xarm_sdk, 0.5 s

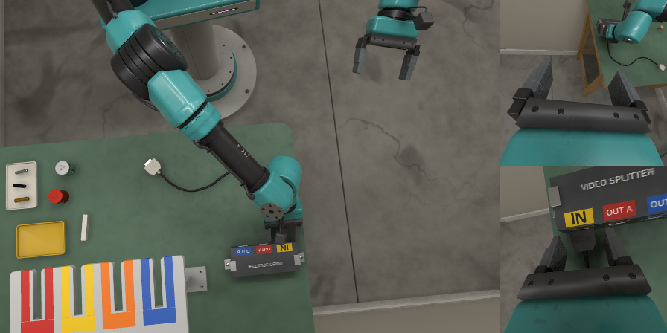R 834 134 36, 68 -10 -72, -14 -99 0, 64. L 534 409 250, 84 -33 -43, -35 -94 5, 94. Camera 765 61 958, -13 3 -99, 23 97 0
right.set_servo_cartesian([834.3, 134.0, 36.1, 179.9, -43.7, -7.8])
right.set_gripper_position(576)
left.set_servo_cartesian([533.7, 409.2, 250.1, 173.6, -64.6, -14.5])
left.set_gripper_position(850)

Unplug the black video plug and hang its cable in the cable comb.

right.set_servo_cartesian([840.4, 133.4, 28.8, 179.9, -43.8, -7.7])
left.set_servo_cartesian([533.8, 409.2, 250.1, 173.6, -64.6, -14.5])
